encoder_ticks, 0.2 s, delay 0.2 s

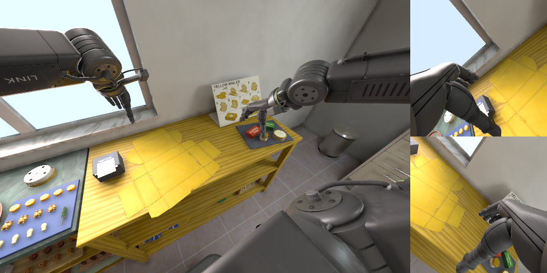R joints 32 133 -29 138 102 -38 32, 357 -360 359, 0 0 -100, 100 0 0, 81, tips 13 -10 103, 18 89 104, 3 90 105, -11 90 102, -24 88 86. L joints 126 12 -111 86 -89 69 -106, 569 -20 407, 0 0 -100, -100 0 0, 81, tips 13 10 103, 18 -89 104, 3 -90 105, -11 -90 102, -24 -88 86. Torso joints 795. Base. Head -30 43. Camera 125 -44 650, 63 -36 -69, -50 -87 0
2414,3561,1716,3623,3213,1621,2417,81,13,-10,103,18,89,104,3,90,105,-11,90,102,-24,88,86,3481,2184,786,3024,1030,2832,840,81,13,10,103,18,-89,104,3,-90,105,-11,-90,102,-24,-88,86,795,0,0,2048,1706,2539

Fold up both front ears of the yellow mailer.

2414,3564,1721,3628,3213,1620,2423,81,13,-10,103,18,89,104,3,90,105,-11,90,102,-24,88,86,3483,2190,786,3030,1030,2832,841,81,13,10,103,18,-89,104,3,-90,105,-11,-90,102,-24,-88,86,795,34,-91,2054,1706,2539
